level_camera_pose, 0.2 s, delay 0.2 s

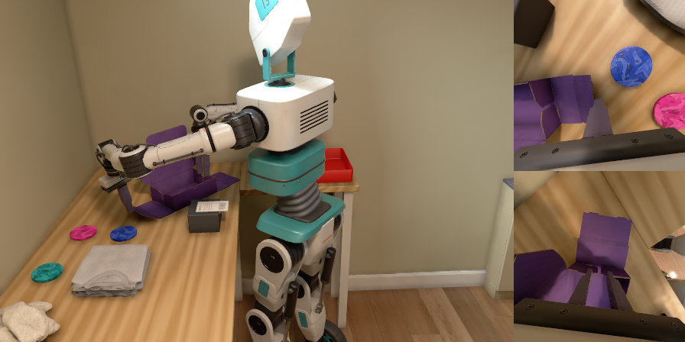R -256 799 1791, -1 100 0, 73 0 -68, 34. L -508 823 1526, 11 99 13, -68 17 -72, 0. Base. Camera 873, -1 41 91, 100 4 0
R436700698499600500573500432034 L373706631511599513432517428000 B500500500

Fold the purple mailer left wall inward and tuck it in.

R436705699500600500573500431036 L378707638530590532438543435000
